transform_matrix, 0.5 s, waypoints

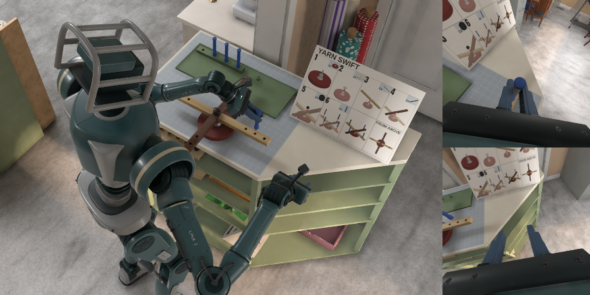R 423 -394 219, 74 20 -64, 27 -96 1, 42. L 514 -88 171, 46 -62 -64, -81 -59 -1, 13. Base. Camera -309 -918 1598, 36 46 -81, 79 -61 1
right matrix: 0.617 0.272 0.739 0.423 0.180 -0.962 0.204 -0.394 0.766 0.007 -0.642 0.219; gripper: 0.042
left matrix: 0.372 -0.807 0.458 0.514 -0.519 -0.590 -0.618 -0.088 0.770 -0.007 -0.638 0.171; gripper: 0.013
base: 0.000 0.000 0.000

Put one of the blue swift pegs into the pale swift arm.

right matrix: 0.615 0.272 0.740 0.422 0.179 -0.962 0.205 -0.394 0.768 0.007 -0.641 0.219
left matrix: 0.372 -0.807 0.459 0.513 -0.516 -0.591 -0.620 -0.087 0.772 -0.007 -0.636 0.162; gripper: 0.010
